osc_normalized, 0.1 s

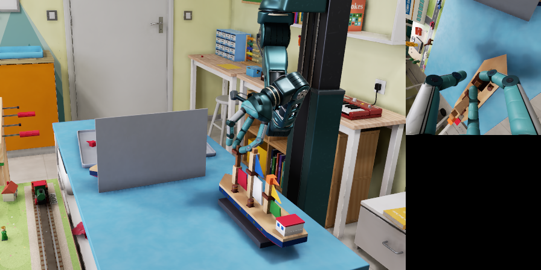R 337 439 185, 51 13 -85, -83 -16 -53, 29, tips 0 -24 152, 19 11 152, -19 11 151. Base. Camera 690 1544 624, -21 -92 -34, -98 21 3

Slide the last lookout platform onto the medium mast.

[0.048, 0.022, 0.085, 0.170, 0.043, -0.027, 0.82, 0.000, 0.000, 0.000, 0.000, 0.000, 0.000, 0.000, 0.000, 0.000, 0.000, 0.000, 0.000]
